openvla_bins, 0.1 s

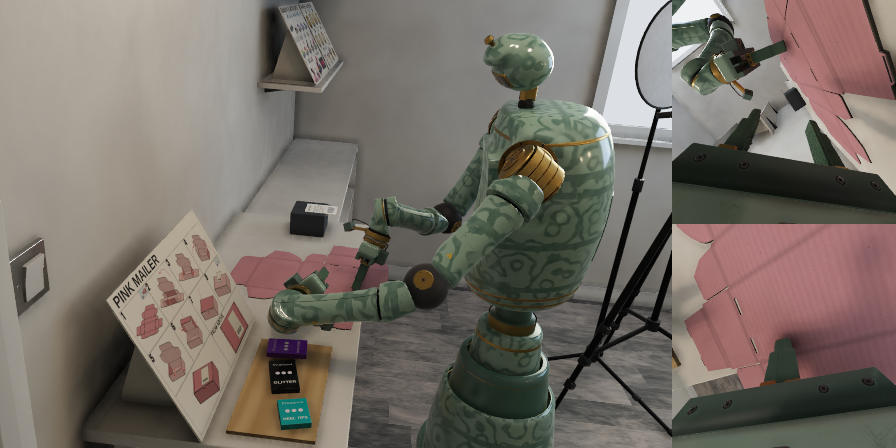R 55 161 1574, -37 92 15, 25 -5 97, 0. L -57 136 1438, 21 -22 95, -77 57 30, 64. Base. Camera 1551, 7 -93 -37

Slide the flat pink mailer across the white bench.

137 125 134 126 122 130 0 128 128 128 128 128 128 148 128 128 128
